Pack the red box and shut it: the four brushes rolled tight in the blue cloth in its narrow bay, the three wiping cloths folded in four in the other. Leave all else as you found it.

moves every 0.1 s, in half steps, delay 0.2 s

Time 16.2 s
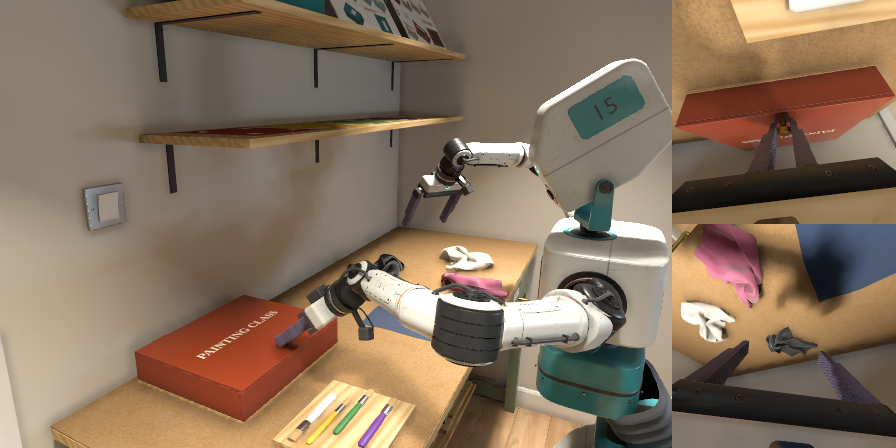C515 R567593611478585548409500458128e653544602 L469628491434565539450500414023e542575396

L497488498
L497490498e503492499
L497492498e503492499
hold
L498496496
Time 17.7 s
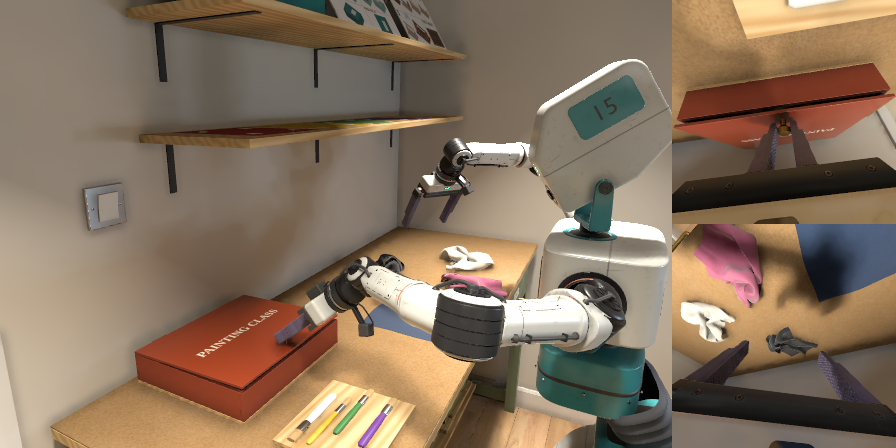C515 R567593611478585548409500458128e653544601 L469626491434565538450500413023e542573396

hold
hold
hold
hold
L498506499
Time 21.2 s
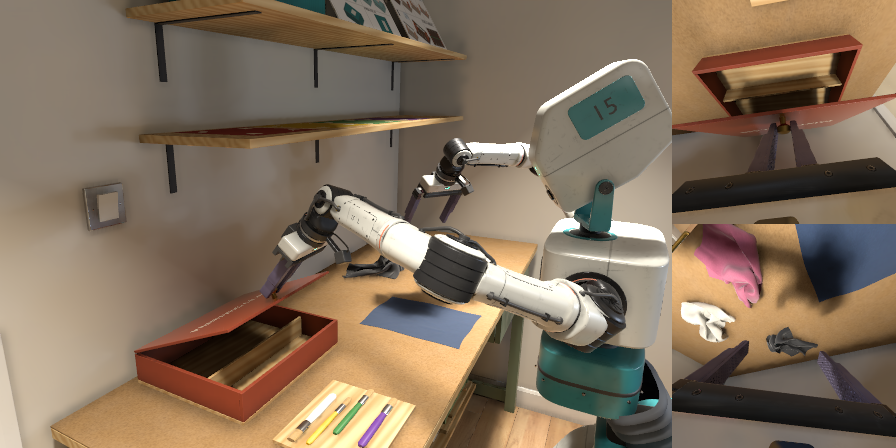C515 R567593611478585548409500458128e653544601 L462601495447579531450500413023e539560412

R489502488501494503494
R475506472503486507483
R462510455505478510500
R453512444508474514472
R449512439508472514500
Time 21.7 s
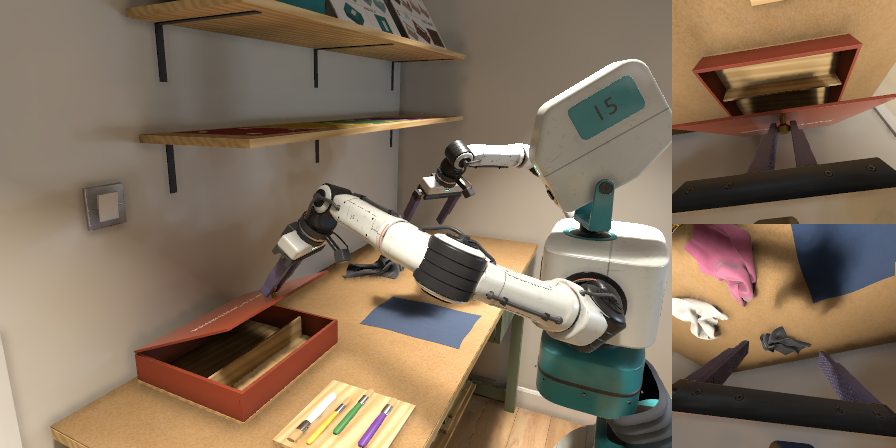C515 R564594607472583548412498452128e653545602 L462601495447579531450500413023e539560412

R448512436506470516489
R448512436506470516500e488500497
R448512436506470516489e484500495
R448510436508470514500e481504497
R448510436506468516488e479506496
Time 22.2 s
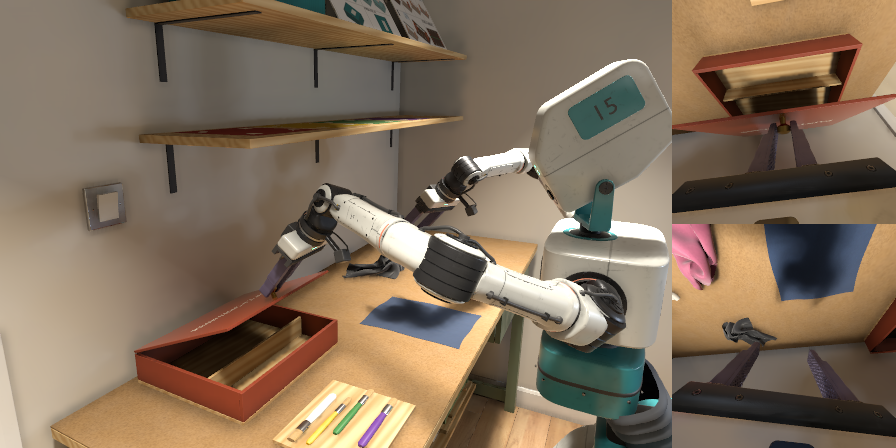C515 R550597590448574542429491430079e649545601 L462601495447579531450500413023e539560412

R448510436506470516500
R451512436506470516489
R452512434506470516500
R449510435506470516489
R450510433508470514500
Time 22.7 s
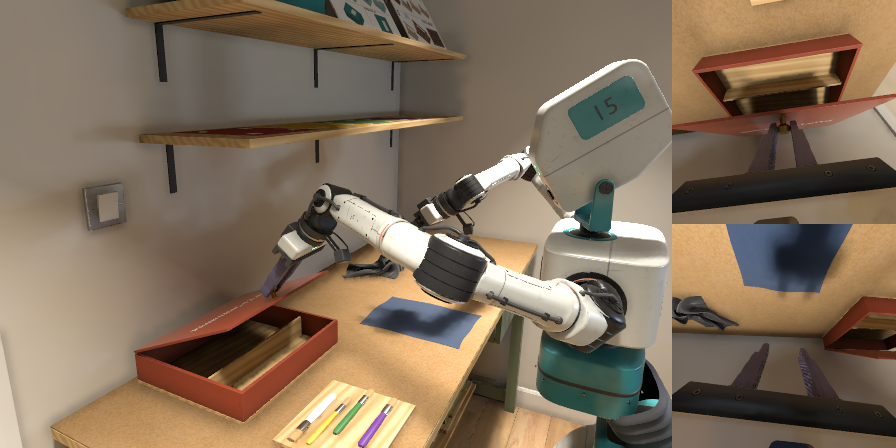C515 R536600572428563530454488412055e642547600 L462601495447579531450500413023e539560412

R452510434509470515489
R452510434508470517500e468518494
R452512434506468516488e467522496
R454510435506470516500e464528496
R455510433506470516489e463532495
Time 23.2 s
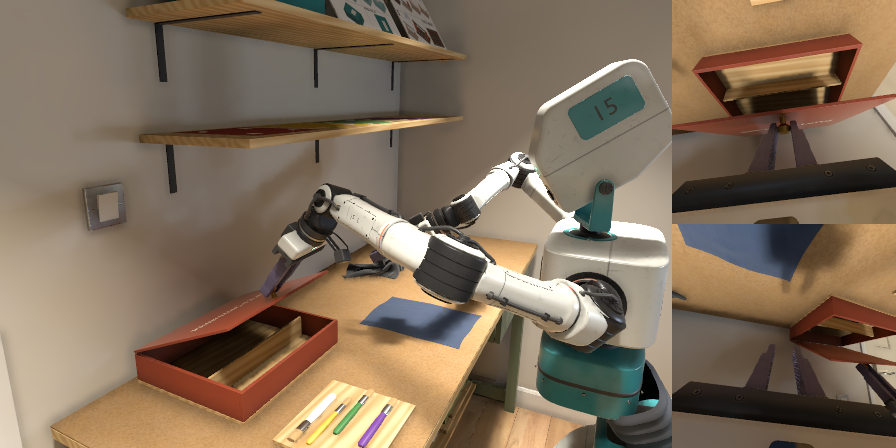C515 R522603554414550511482491402023e633551598 L462601495447579531450500413023e539560412

R453510432506470516500e462534493
R454510435506470516490
R454510435506470516500
R449510439506474513500
R434516458505484508500
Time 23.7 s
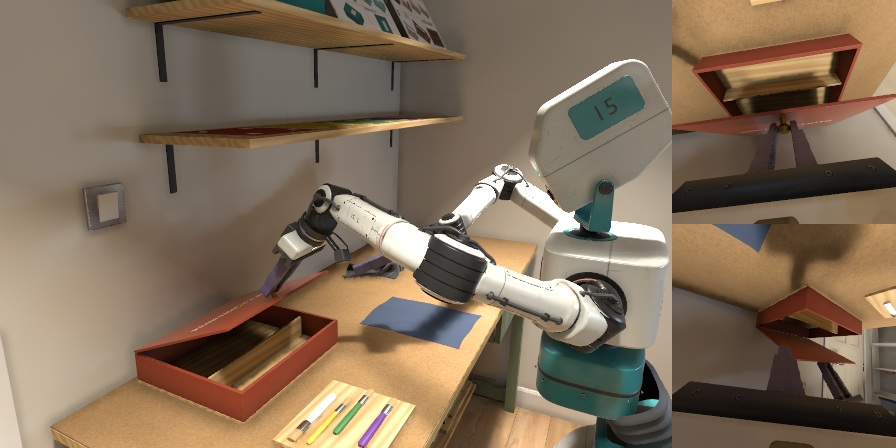C515 R509606536408537489511497401000e622560596 L462601495447579531450500413023e539560412

R421520476
R414522483499500502500
R418520484
R438510489
R460498496
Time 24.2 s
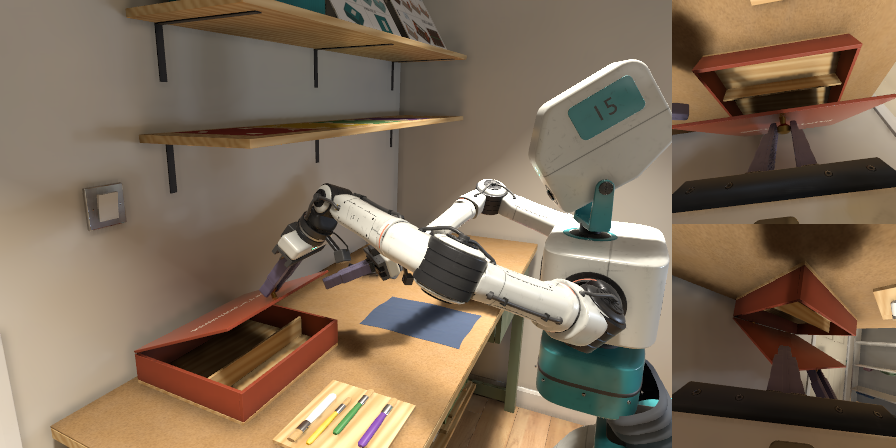C515 R489611526408533480521500402000e609569587 L462601495447579531450500413023e539560412

R480494502
hold
hold
hold
hold
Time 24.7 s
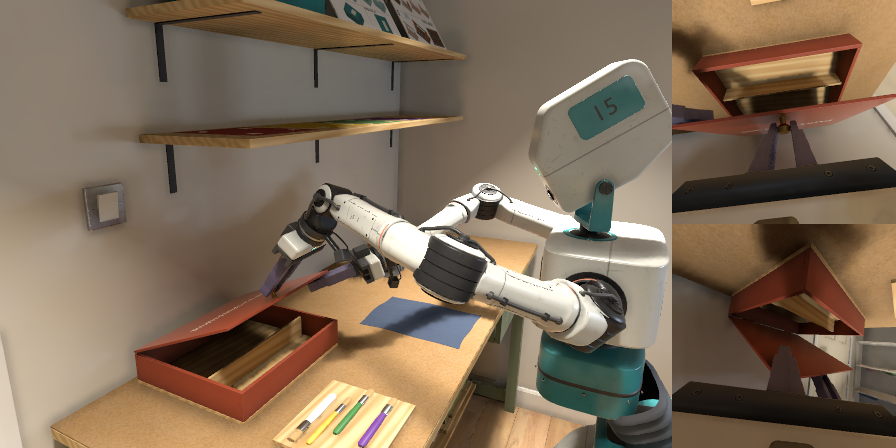C515 R482611524407533480521500402000e603570580 L462601495447579531450500413023e539560412

hold
R498500503
hold
hold
hold
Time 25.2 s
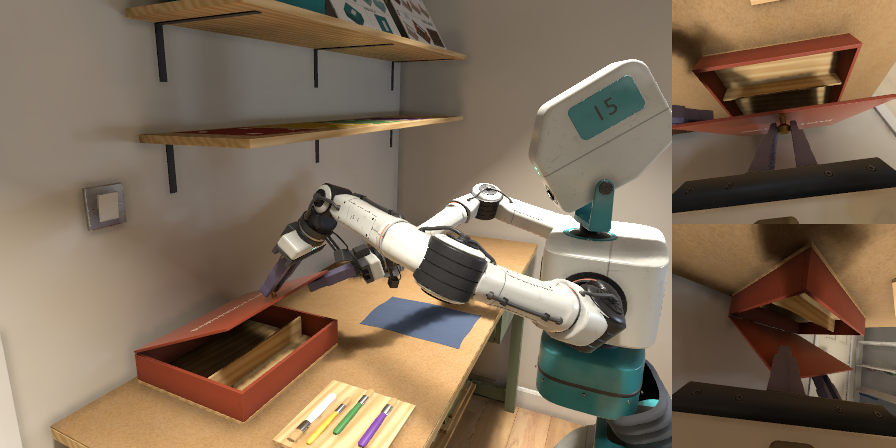C515 R482611525407532481520500402000e603571580 L462601495447579531450500413023e539560412

L500500500500500500515
hold
hold
R500498500
hold
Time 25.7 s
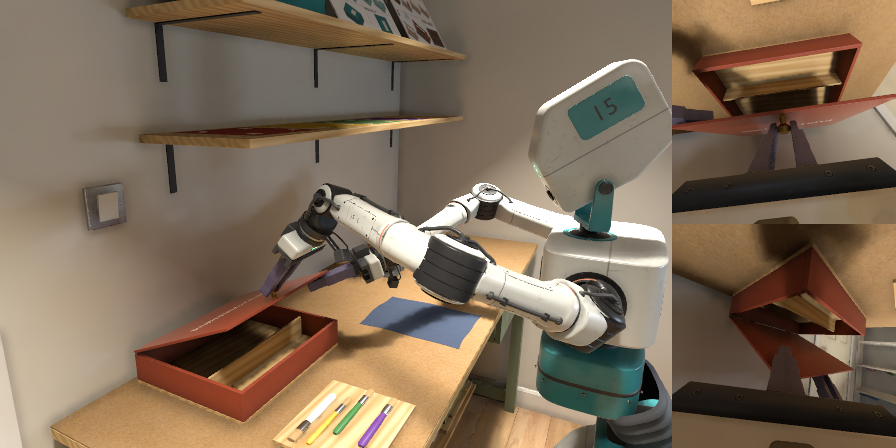C515 R482611525407532481520500402000e603571581 L462601495447579531450500413023e539560412

hold
hold
hold
L508492495
L517480487501500503500
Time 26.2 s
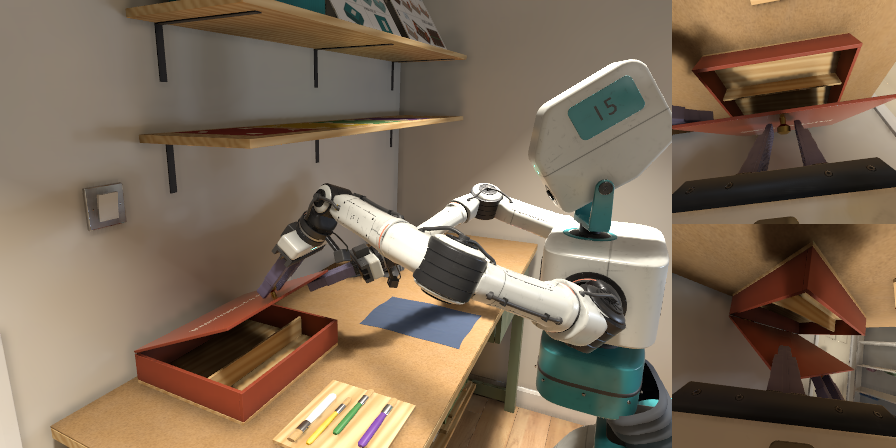C515 R482611525407532481520500402000e603570580 L462601495447579531450500413038e539560412

L527466479503500507500
L535460475503500507500
L538458474503500507500e524496458
L536466473505500508494e524502454
L531496470509500513500e526524441
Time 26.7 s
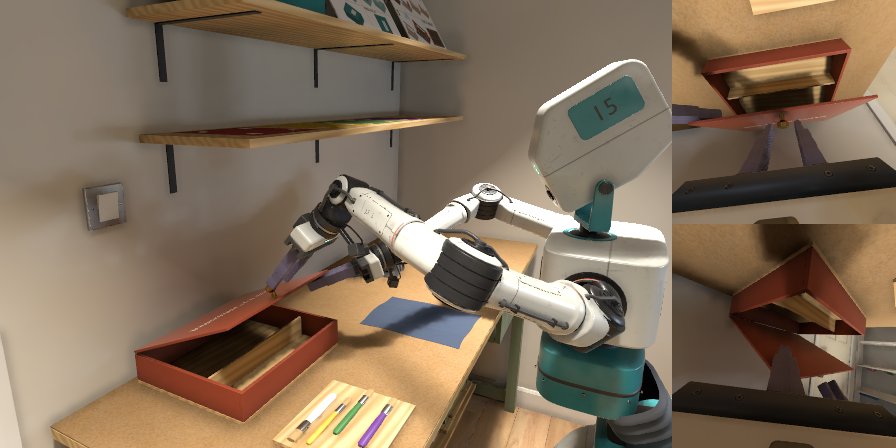C515 R482611525407532481520500402000e603570580 L469593490443576533450500413038e542559406

L528524468512500519500
L526536467512500522494
L525536468512500522494
L512540477512500522494
L499546487512498522494
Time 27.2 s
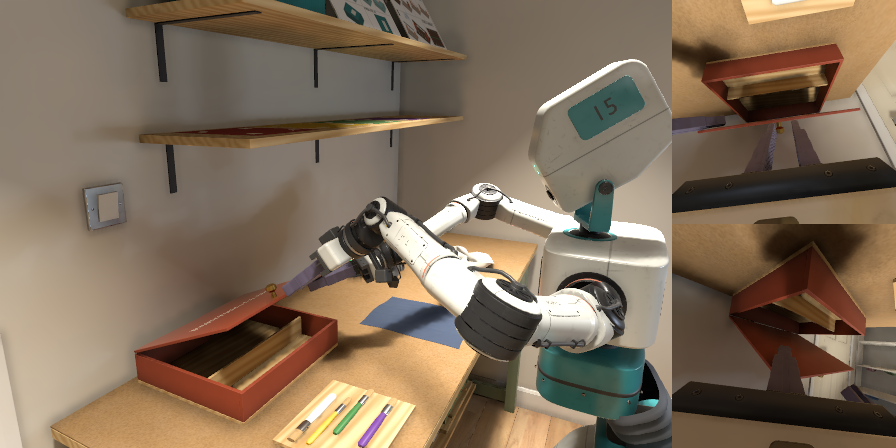C515 R482611525407532481520500402000e603570581 L477596481432562539450500413026e550568389

L490548494512496522494
L485548498512496522494
L478538505510496518494
L469528511508498514495
L456514522505498510496
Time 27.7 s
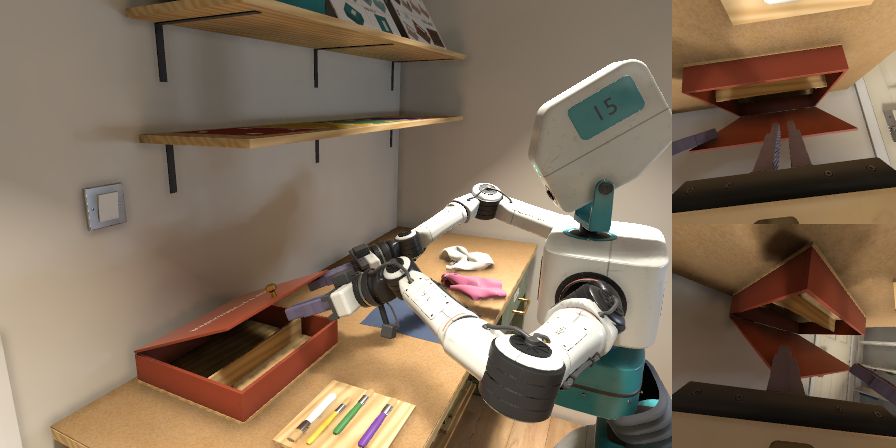C515 R482611525407532481520500402000e603570581 L475608479420542543452500412011e555583379

L447506528503498507500
L446500532503498507497
L447494531
L457472523502500504500
L470450517502500504500e489474521
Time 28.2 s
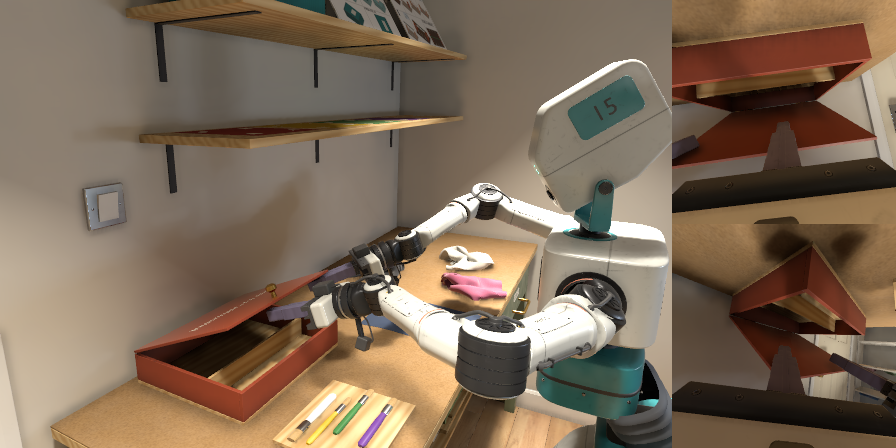C515 R482611525407532481520500402000e603570581 L462611486416533543454500411000e548581386

L471438515502500504500e492470521
L469440518502500504500e489472524
L467444522501500506500e487474527
L466446524501500506500
L464450527503500507500
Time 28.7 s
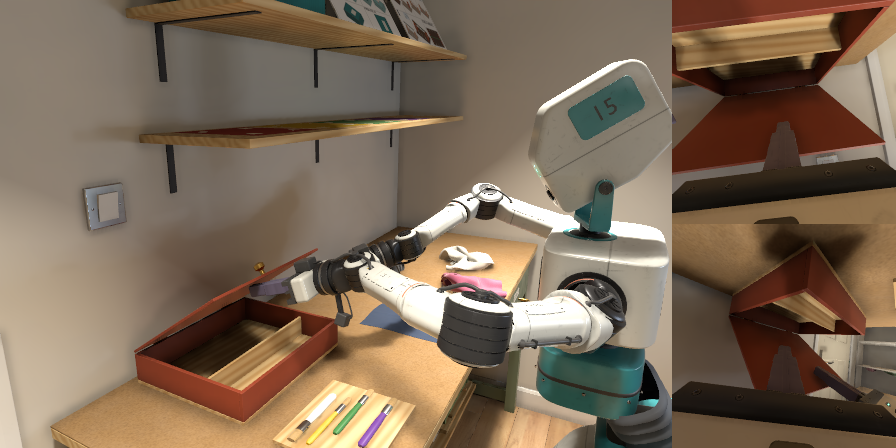C515 R482611525407532481520500402000e603570580 L453598491415530544454500411000e544574394

L463452529503500507500
L462456530503500507500
L461460532505498508500
L465470525505498508500
L475478517e493488526
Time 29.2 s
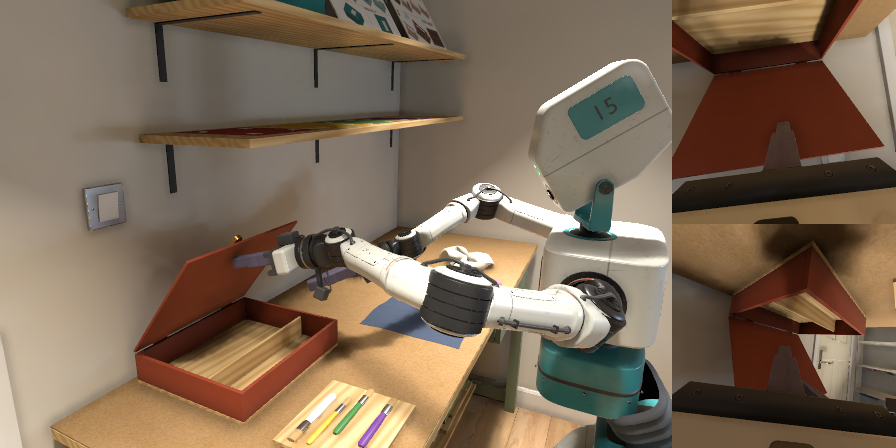C515 R482611525407532481520500402000e603570580 L443585499414525544454499411000e540568403

L487490509
hold
L500500500502502501500
hold
hold
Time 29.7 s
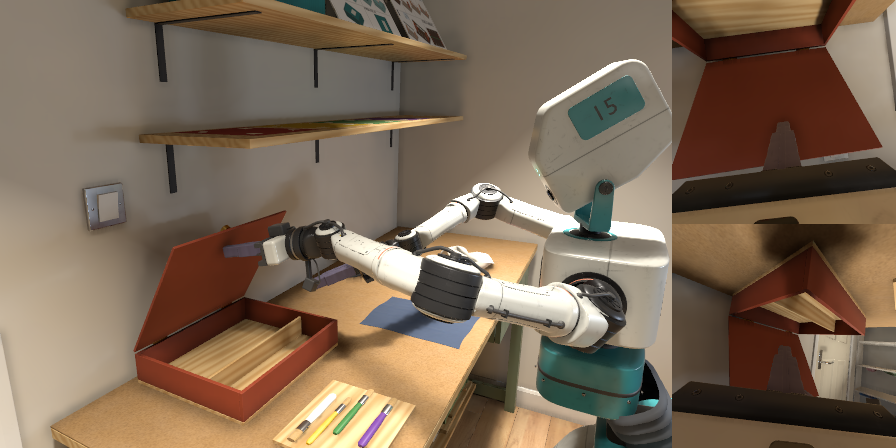C515 R482611525407532481520500402000e603570580 L439581503413521544454500411000e538566409

hold
L496498502
L492496505501498503500
L491494506
L490494508
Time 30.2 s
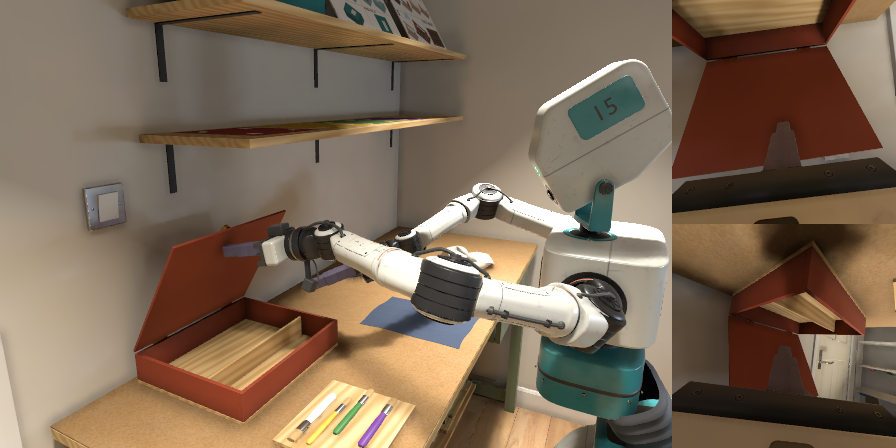C515 R482611525407532481520500402000e603570580 L438581503413521545454500411000e538566409

L490494508501500503500
L493496507
L491496506
L491494506502500501500
L493496507
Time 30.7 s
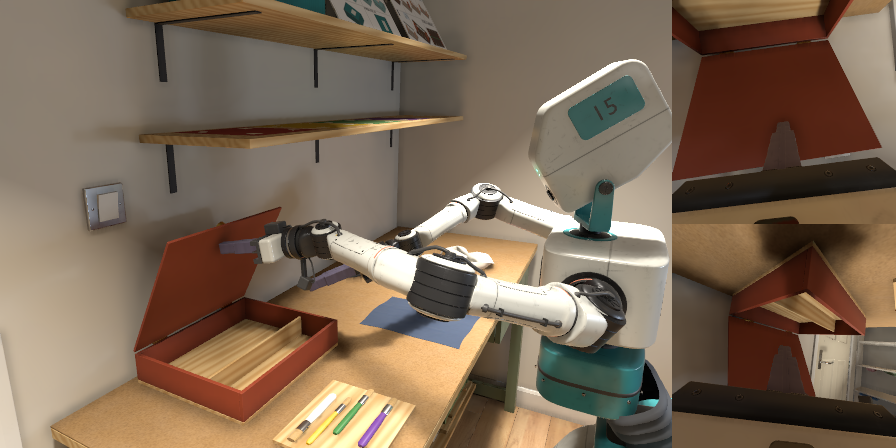C515 R482611525407532481520500402000e603570580 L436580505412519544455500411000e537567412

L493496507501500503500
L491494506501500503500
L491494506
L491494506502500504500
L491494506
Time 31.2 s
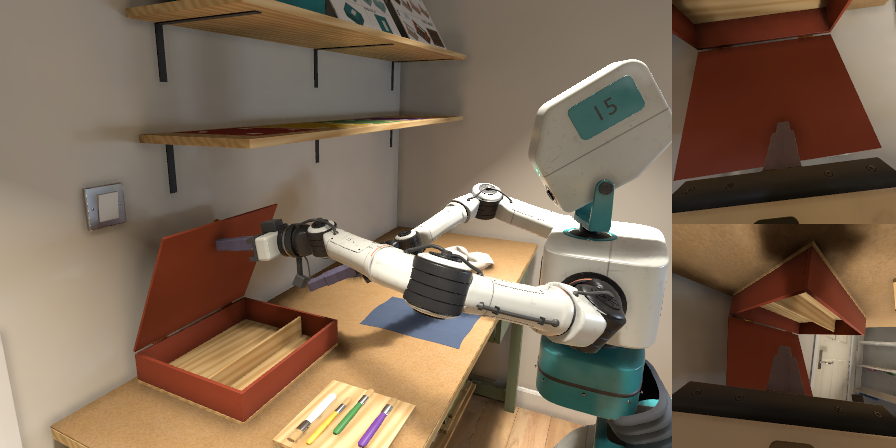C515 R482611525407532481520500402000e603570580 L434578506412517545455500411000e536567414

L491496506
L491496506502500501500
L491496506
L491496506501500503500
L491494506
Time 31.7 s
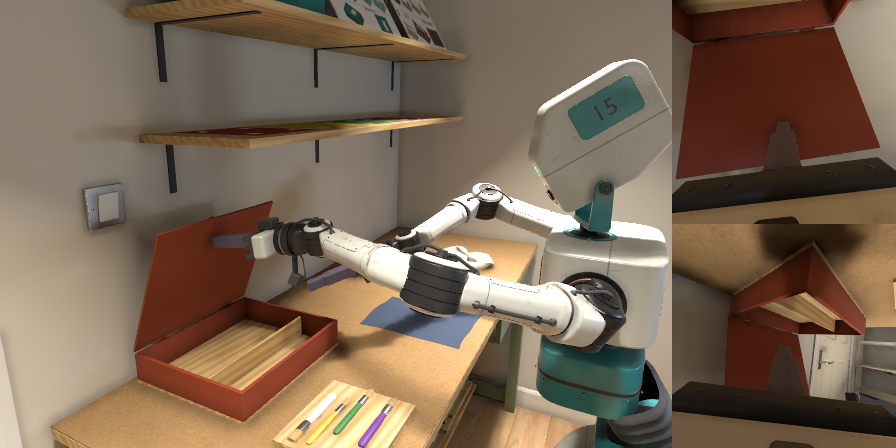C515 R482611525407532481520500402000e603570580 L432577508412515545455500411000e535567416

L493496507501500503500
L493496507
L491498506502500501500
L490496505
L491498506501500503500
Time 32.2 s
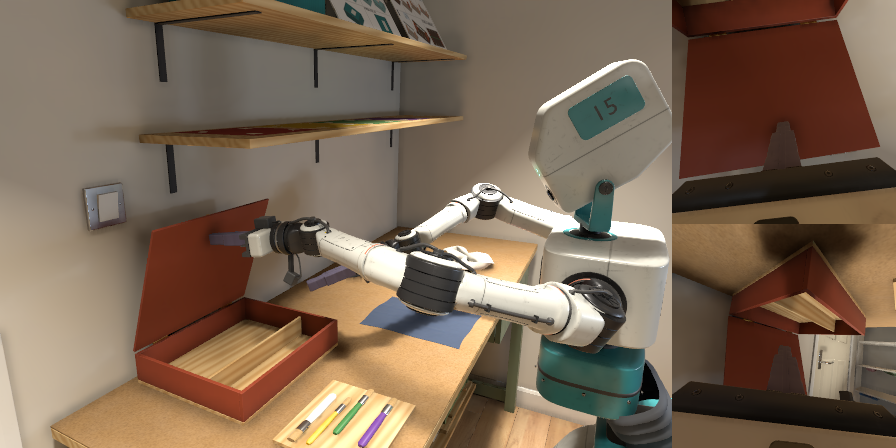C515 R482611525407532481520500402000e603570580 L429576510412513545455500411000e534568419

L491498506
L490498508501500503500
L490496508
L491496506502500501500e498498511
L491496506e498498511
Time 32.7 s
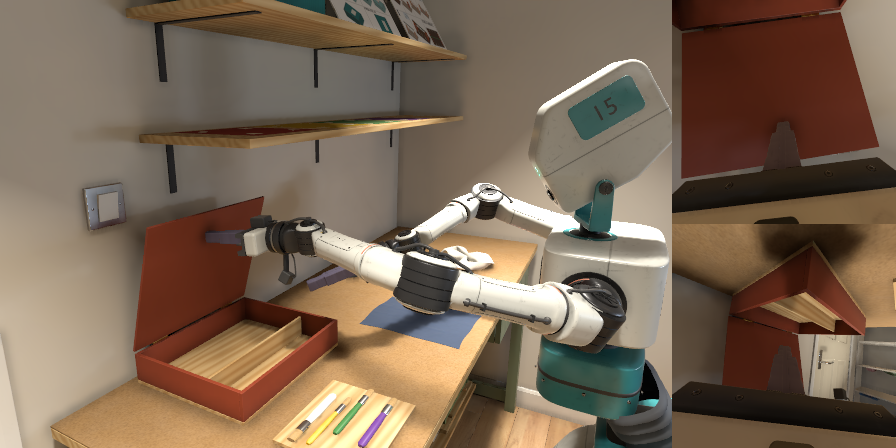C515 R482611525407532481520500402000e603570580 L427575512411511545455500411000e533569422

L491496506501500503500e497498512
L493496507
L491496506501500503500
L491498506
L491498506502500501500
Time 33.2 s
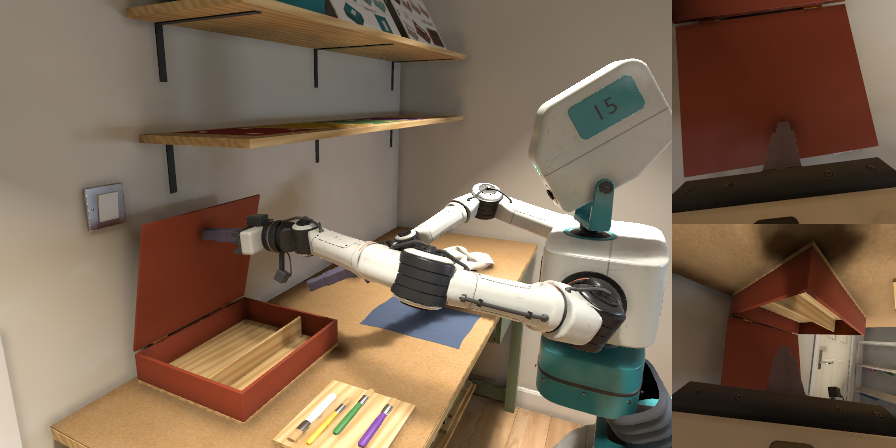C515 R482611525407532481520500402000e603570580 L425574513411509545455500411000e532568425

L490498508502500501500
L490498508
L491498506501500503500
L491498506
L491500506501500503500
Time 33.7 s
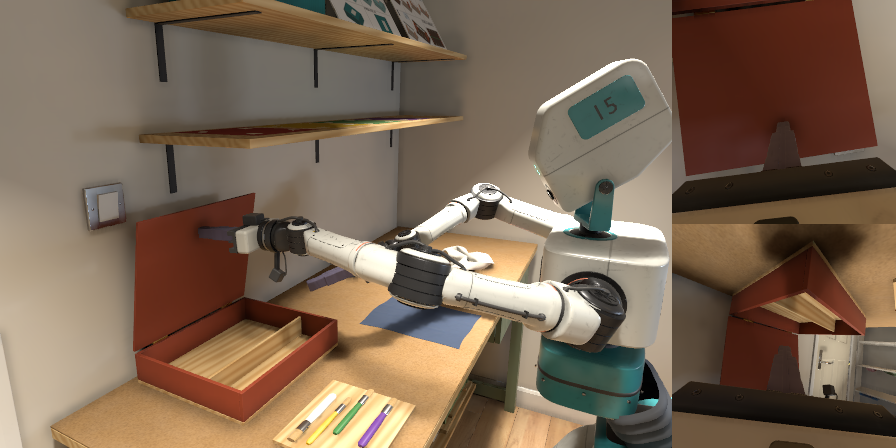C515 R482611525407532481520500402000e603570580 L422573515411507545455500411000e532569428

L491500506
L491500506502500501500
L491498506
L491498506501500503500
L491498506501500503500
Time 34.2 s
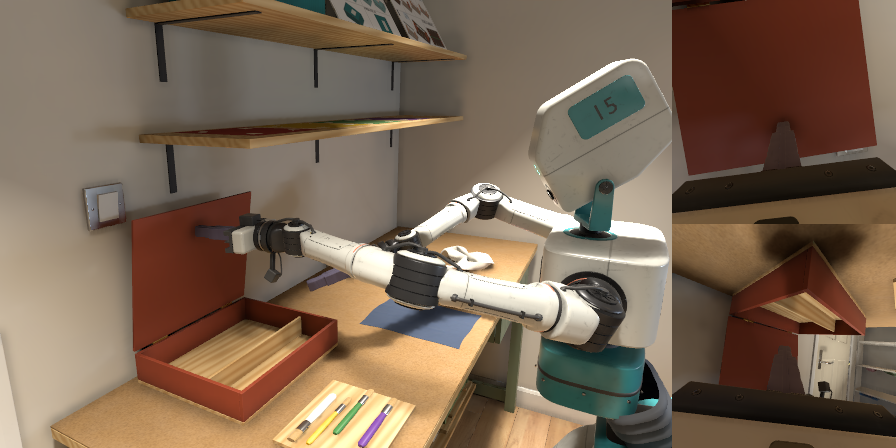C515 R482611525407532481520500402000e603570580 L420573517411505545455500411000e531571431

L491500506
L490498508502500501500
L490500508
L491500506501500503500
L491500506
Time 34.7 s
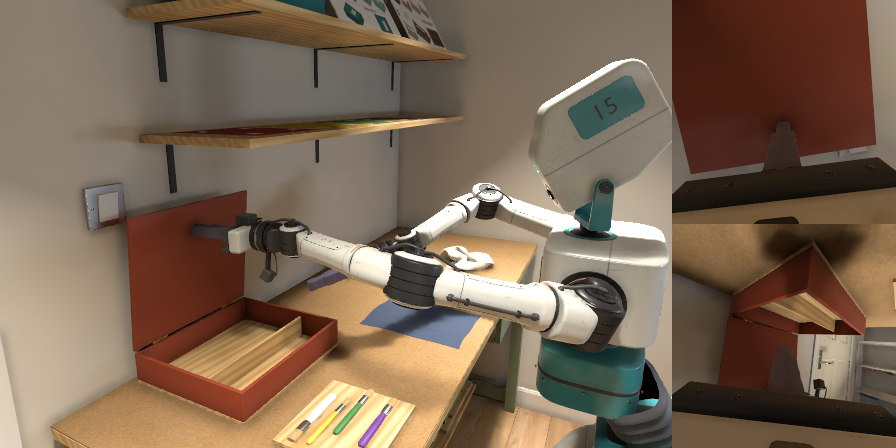C515 R482611525407532481520500402000e603570580 L417573519411503546454500411000e530572434

L491498506501500503500
L491498506
L491500506502498501500
L491500506
L491500506501500503500
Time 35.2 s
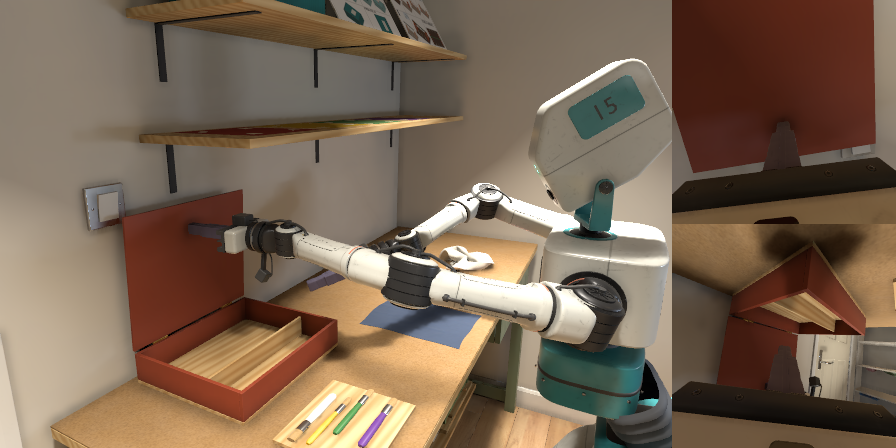C515 R482611525407532481520500402000e603570580 L415572521411501545455500411000e530574438

L493498503
hold
hold
hold
hold
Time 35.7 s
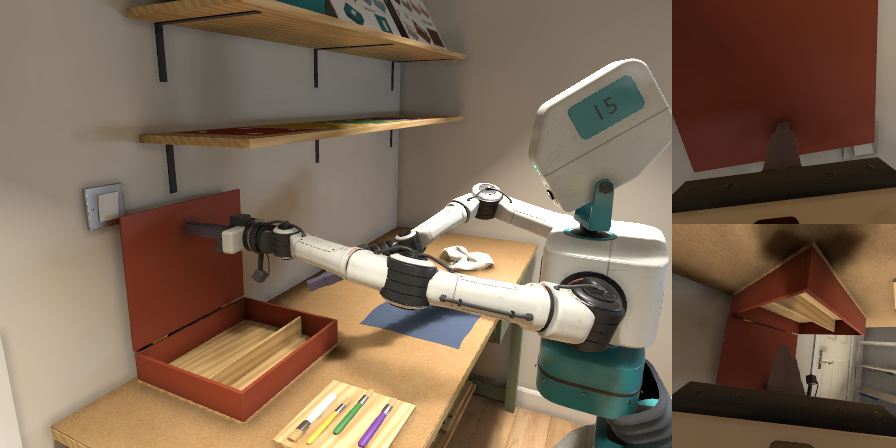C515 R482611525407532481520500402000e603570580 L413572522411500545455500411000e529575441

L499500502
hold
L498500503
L496500502
hold
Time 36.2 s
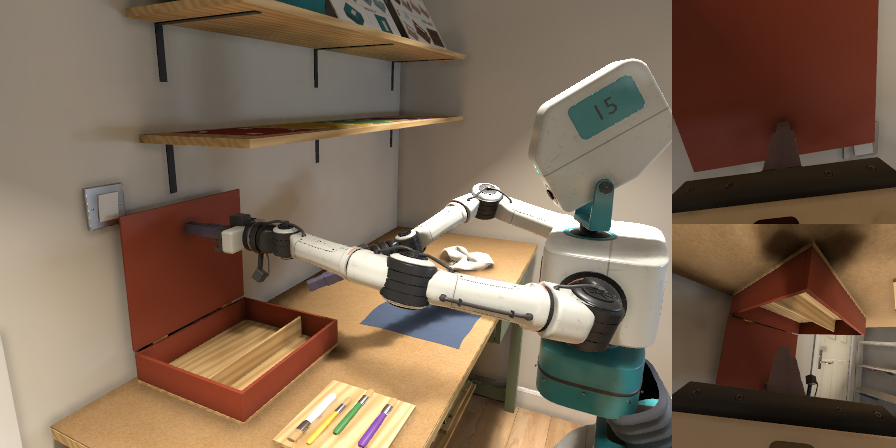C515 R482611525407532481520500402000e603570580 L413572522411500545455500411000e529575441

L497502501
hold
L497500501
L497498501
L497500501
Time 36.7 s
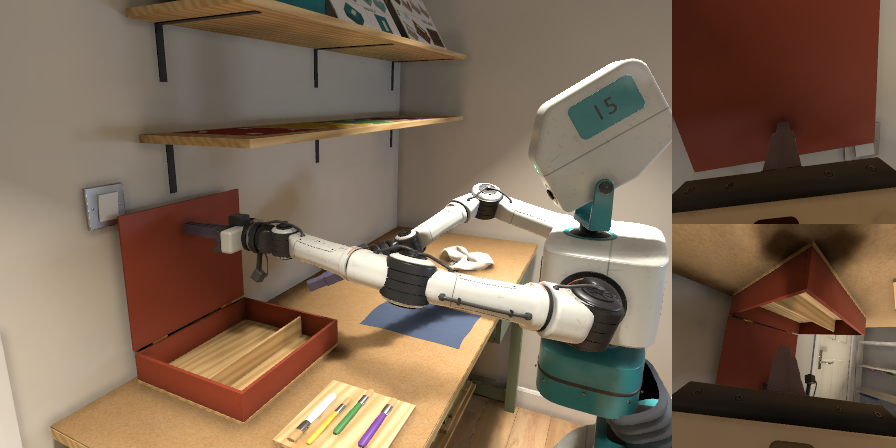C515 R482611525407532481520500402000e603570580 L412572522411500545455500411000e529576443

L497500501
L496500502
hold
hold
hold
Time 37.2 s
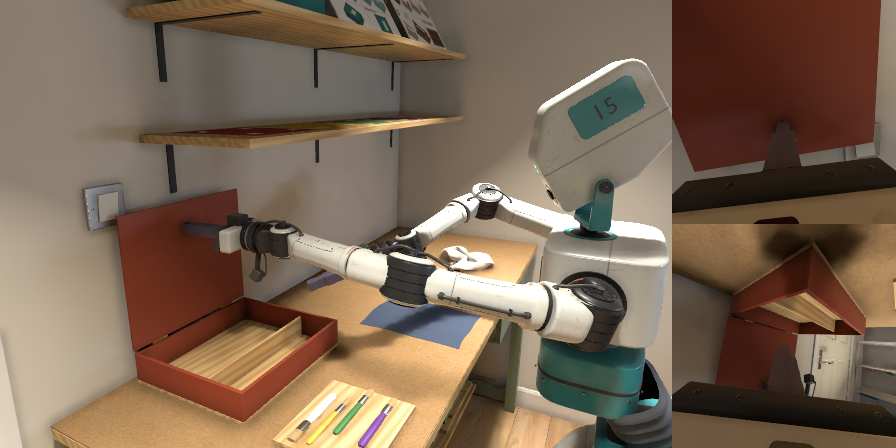C515 R482611525407532481520500402000e603570580 L411572523411500545455500411000e530576444

L503500499
L504500498
L509500494
L511500493
L511500493
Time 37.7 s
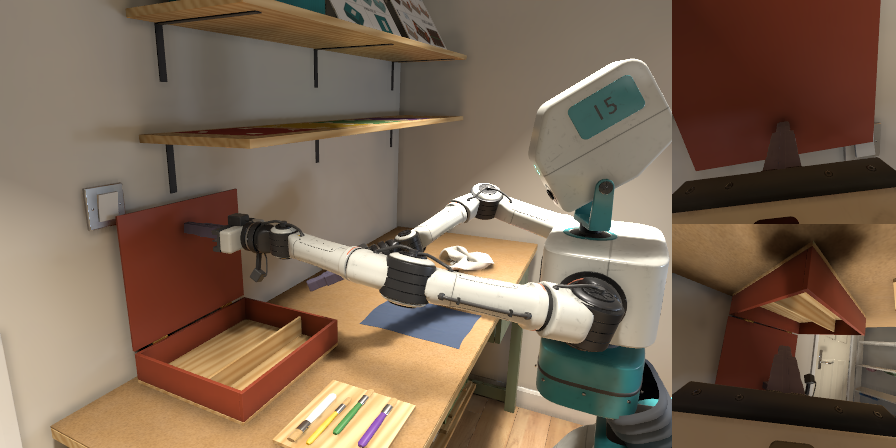C515 R482611525407532481520500402000e603570580 L412572522411500545455500411000e530576444

L513498494
L513500491
L511500493e501494484
L509502494e501494487
L507500497e501496491
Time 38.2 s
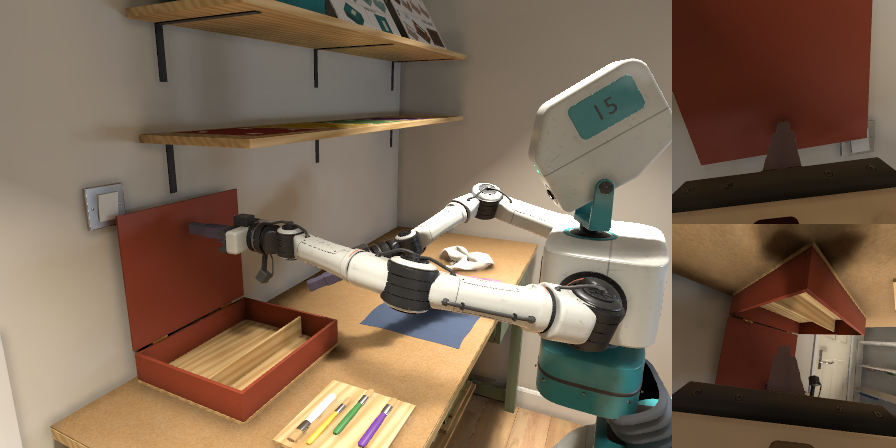C515 R482611525407532481520500402000e603570581 L416572520411500545455500411000e529575438

hold
hold
hold
R508500503 L515506488495502497500
R516498505 L529510476487504494507
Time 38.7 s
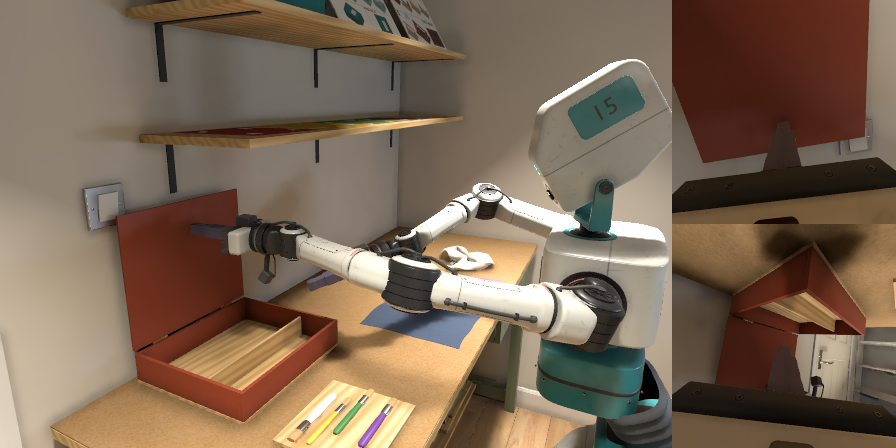C515 R482611525407532481520500402000e603570580 L417572520411500545455500411000e530575436

R526494507500498500500 L545514462478506491500
R531494508 L558520454471508489508
R533494511500498500500 L563524445468508487500
R534494510 L563526445469508485503e535462430
R536494511500498500500 L565526446469508485500e531482432
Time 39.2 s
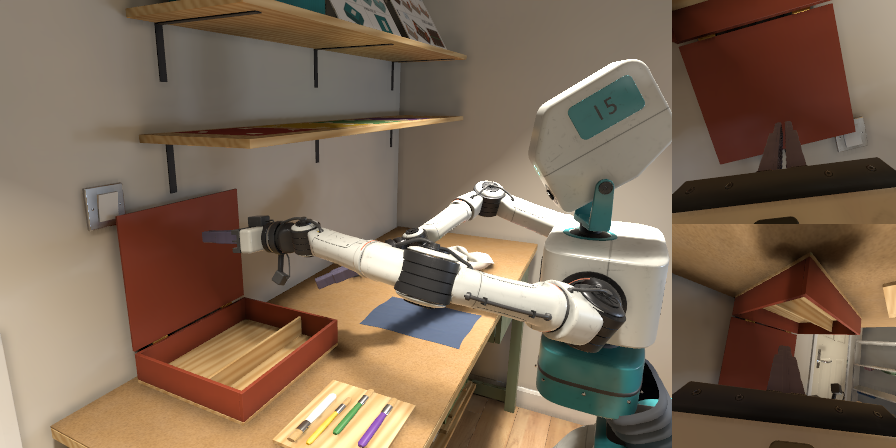C515 R488610527408532480521500402000e607569585 L428576510413514548450487414006e533567422

R534496510500496500500 L565528446469508485500e529498436
R533496511e526492523 L565524446469510485500e524510440
R534494510499498502500e526490523 L565524446469510485504e524512447
R534494510e526494523 L565524446468510487500
R533496511500498500500e526496523 L560524450468512487500
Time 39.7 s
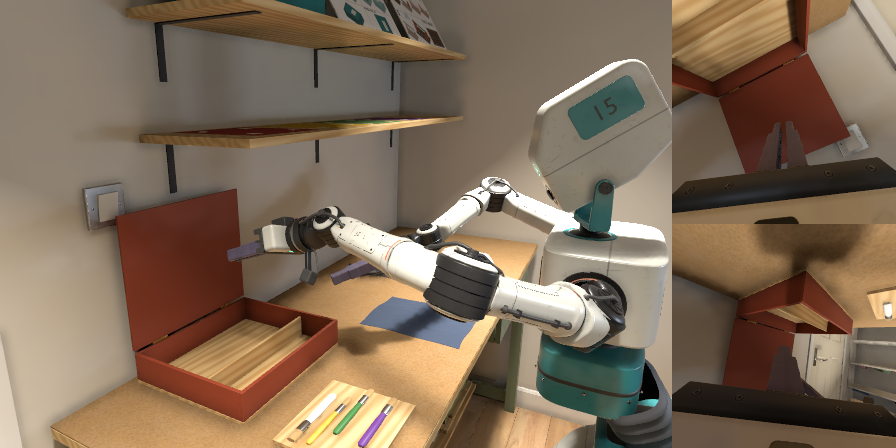C515 R497608529408532478523500403000e613568592 L445582495420538547442471424012e542563404

R533494511500496500500 L545528460471516486500
R534494510 L531534470475520487500
R534494510500498500500 L526534474478522486500
R534494510e528504523 L526532474478524486504
R533494511500498500500e528506523 L528532475477524488500
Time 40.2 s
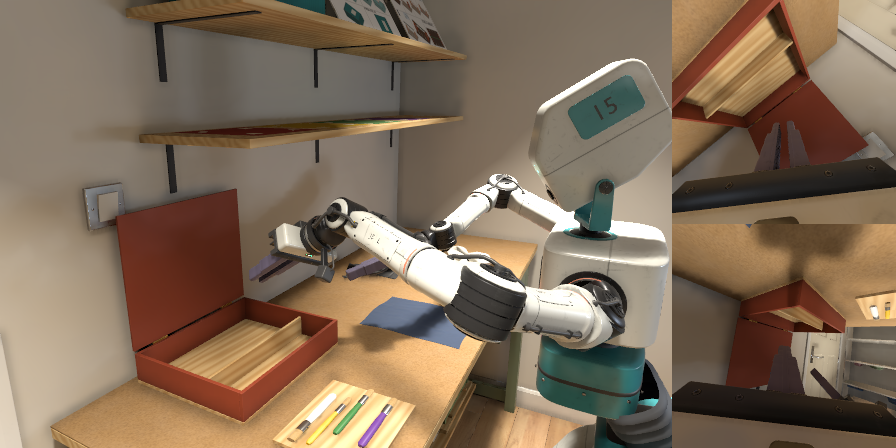C515 R507607532408531476526500403000e621567598 L458590484432558545428460443012e547565394

R532494513500496500510e531514526 L528534475477522488505
R531490515501496503508e532518528 L528532475479522489500
R530492519499496502512e536524530 L527532472479524489500
R528492520498494503500 L527532472477524488500
R528490520498494503507 L527534472477524488500
